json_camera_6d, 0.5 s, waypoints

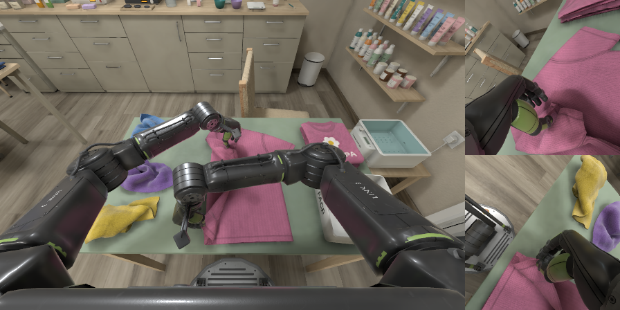R -90 203 525, 46 55 70, -89 27 37, 0, tips 16 46 121, 21 59 125, 4 59 125, -12 53 122, -28 56 109. L -4 -53 718, 0 61 79, -61 62 -49, 29, tips 15 -25 124, 22 -69 126, 3 -68 125, -12 -68 122, -27 -70 110. Base. Head 0 52. Camera 581, 0 -61 -79
{"right": {"position": [-0.090, 0.203, 0.525], "rotation": [-0.011, 0.789, -0.615, -0.889, 0.273, 0.367], "gripper": 0.000, "thumb": [0.016, 0.046, 0.121], "index": [0.021, 0.059, 0.125], "middle": [0.004, 0.059, 0.125], "ring": [-0.012, 0.053, 0.122], "little": [-0.028, 0.056, 0.109]}, "left": {"position": [-0.004, -0.053, 0.718], "rotation": [0.793, 0.482, -0.373, -0.609, 0.625, -0.488], "gripper": 0.029, "thumb": [0.015, -0.025, 0.124], "index": [0.022, -0.069, 0.126], "middle": [0.003, -0.068, 0.125], "ring": [-0.012, -0.068, 0.122], "little": [-0.027, -0.070, 0.110]}, "base": [0.000, 0.000, 0.000], "head": [-0.001, 0.906]}

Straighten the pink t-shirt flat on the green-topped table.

{"right": {"position": [-0.090, 0.203, 0.525], "rotation": [-0.011, 0.789, -0.614, -0.889, 0.273, 0.367], "gripper": 0.000, "thumb": [0.019, 0.067, 0.109], "index": [0.020, 0.040, 0.117], "middle": [0.004, 0.051, 0.121], "ring": [-0.012, 0.053, 0.122], "little": [-0.028, 0.056, 0.109]}, "left": {"position": [-0.004, -0.036, 0.739], "rotation": [0.833, 0.436, -0.341, -0.554, 0.656, -0.513], "gripper": 0.028, "thumb": [0.015, -0.025, 0.125], "index": [0.021, -0.068, 0.125], "middle": [0.004, -0.068, 0.125], "ring": [-0.012, -0.069, 0.122], "little": [-0.028, -0.070, 0.110]}, "base": [0.000, 0.000, 0.000], "head": [-0.002, 0.906]}
